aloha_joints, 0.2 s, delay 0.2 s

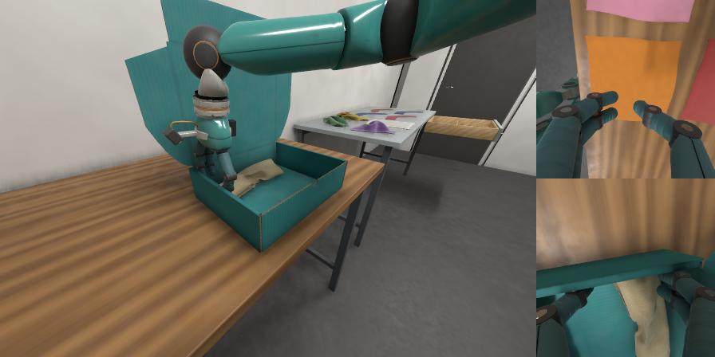R joints 69 61 -65 99 75 -79 59, 500 -238 873, 14 0 -99, 98 -10 14, 79, tips 0 -49 146, 12 47 147, -12 48 147. L joints 94 78 -90 112 -82 75 52, 420 280 949, -1 1 -100, 100 0 -1, 19, tips 0 18 145, 12 -17 147, -12 -17 146. Torso joints 483. Base. Head -46 28. Camera 172 -66 1067, 61 -63 -47, -72 -70 0
[1.642, 1.358, -1.572, 1.954, -1.435, 1.305, 0.904, 0.15, 0.000, 0.018, 0.145, 0.012, -0.017, 0.147, -0.012, -0.017, 0.146, 1.209, 1.059, -1.133, 1.730, 1.300, -1.375, 1.035, 0.63, 0.000, -0.049, 0.146, 0.012, 0.047, 0.147, -0.012, 0.048, 0.147, 0.483, 0.000, 0.000, 0.000, -0.801, 0.488]

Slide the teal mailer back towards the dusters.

[1.642, 1.359, -1.572, 1.954, -1.435, 1.304, 0.904, 0.15, 0.000, 0.019, 0.145, 0.012, -0.017, 0.147, -0.012, -0.017, 0.146, 1.223, 1.020, -1.137, 1.728, 1.288, -1.391, 1.068, 0.64, 0.000, -0.049, 0.146, 0.012, 0.048, 0.147, -0.012, 0.048, 0.147, 0.483, 0.000, 0.000, 0.000, -0.801, 0.488]
